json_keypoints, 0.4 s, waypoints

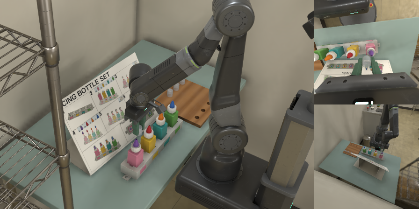R 343 96 192, 1 -1 -100, 3 100 -1, 25. Base. Camera -210 1024 1242, 35 -67 -65, -86 -51 6
{"arm": {"points": [342.1, 96.7, 311.9, 342.0, 73.6, 192.1, 343.4, 118.1, 191.7]}, "base": [0.0, 0.0, 0.000]}

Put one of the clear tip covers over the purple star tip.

{"arm": {"points": [339.5, 115.0, 306.6, 339.0, 105.2, 186.6, 339.4, 125.2, 186.6]}, "base": [-0.1, 0.1, 0.000]}
